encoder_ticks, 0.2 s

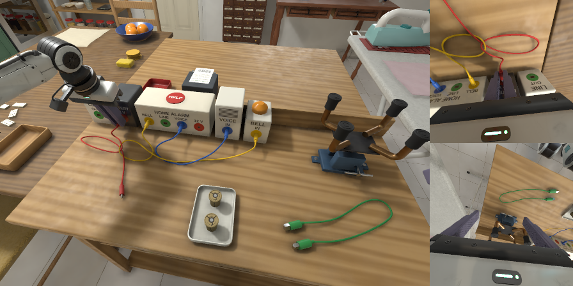R joints 53 83 -28 123 91 -96 26, 407 -368 210, 34 7 -94, -21 98 0, 128. L joints 69 57 -67 80 72 -77 21, 588 408 49, 29 0 -96, 0 100 0, 11. Torso joints 318. Base. Head 10 47. Camera 148 14 486, 67 12 -73, 18 -98 0
2657,2988,1732,3449,3088,953,2343,128,2834,2697,1289,2954,2869,1167,2283,11,318,0,0,2048,2163,2583

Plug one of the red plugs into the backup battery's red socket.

2657,2986,1732,3447,3087,952,2343,128,2838,2684,1289,2934,2864,1169,2276,6,318,0,0,2048,2164,2583
